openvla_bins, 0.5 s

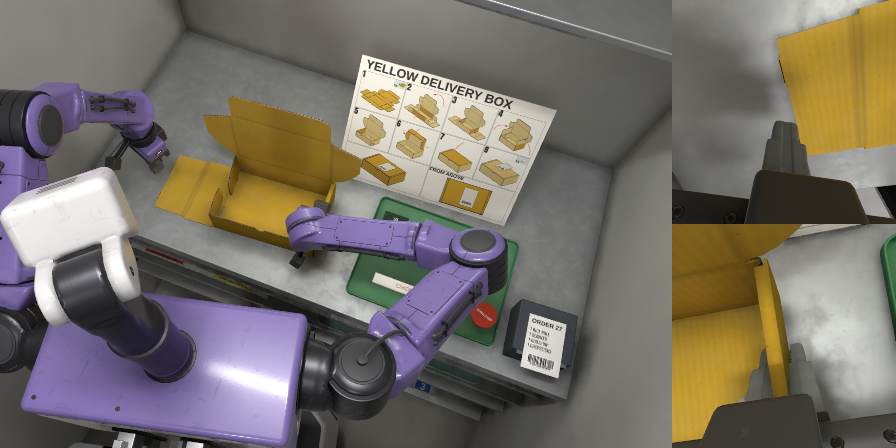R -26 -16 1285, 14 -13 98, 95 28 -10, 13. L -415 -133 1286, -3 43 90, 75 61 -26, 0. Base. Camera 1186, 3 -42 -91

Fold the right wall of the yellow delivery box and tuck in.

128 128 128 128 128 128 19 126 137 151 131 99 69 0 128 128 128
